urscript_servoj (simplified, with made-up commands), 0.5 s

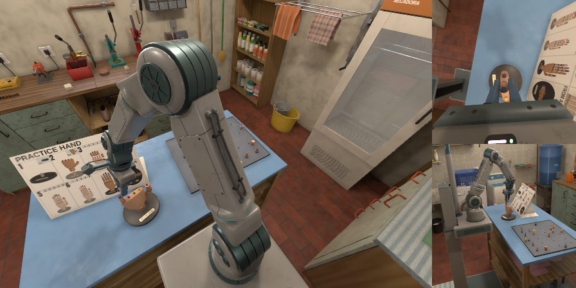R joints -4 23 25 119 17 36 -93, 425 253 198, -9 33 -94, 96 28 1, 18. Torso joints 606. Base. Camera -8 109 776, 58 -35 -74, -51 -86 0
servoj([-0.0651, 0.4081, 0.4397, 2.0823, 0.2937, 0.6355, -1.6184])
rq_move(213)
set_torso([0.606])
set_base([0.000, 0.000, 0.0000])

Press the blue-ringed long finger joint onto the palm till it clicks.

servoj([-0.0739, 0.4477, 0.4367, 2.0886, 0.2871, 0.5899, -1.6212])
rq_move(254)
set_base([0.000, 0.000, -0.0001])
